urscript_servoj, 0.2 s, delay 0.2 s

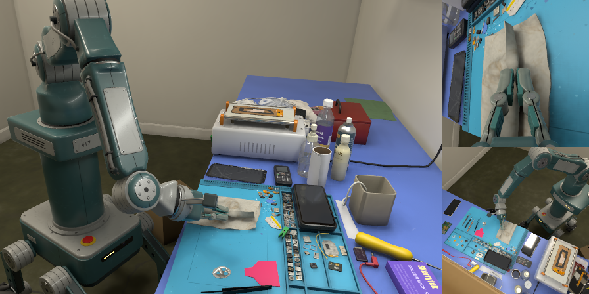R joints 23 60 85 79 63 91, 635 -67 27, 45 76 -47, 35 -64 -69, 2. Base. Camera 962 -593 474, -49 76 -43, 83 55 4
servoj([0.3959, 1.0517, 1.4873, 1.3834, 1.0941, 1.5817])
rq_move(246)
set_base([0.000, 0.000, 0.0000])

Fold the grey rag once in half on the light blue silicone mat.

servoj([0.4034, 1.0564, 1.4643, 1.3728, 1.1011, 1.5926])
rq_move(180)
set_base([0.000, 0.000, -0.0001])
